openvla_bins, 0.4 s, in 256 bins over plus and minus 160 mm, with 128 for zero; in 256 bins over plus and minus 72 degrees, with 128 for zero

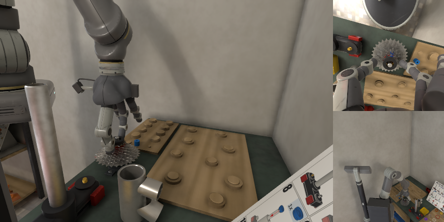R -139 75 493, -3 95 31, 13 -31 94, 59, tips 0 -42 176, 30 124 157, 0 40 178, -30 125 157. Camera 320, 4 -95 -31

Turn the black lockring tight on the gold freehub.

130 129 128 129 109 122 100 128 128 128 128 128 128 128 128 128 128 128 128
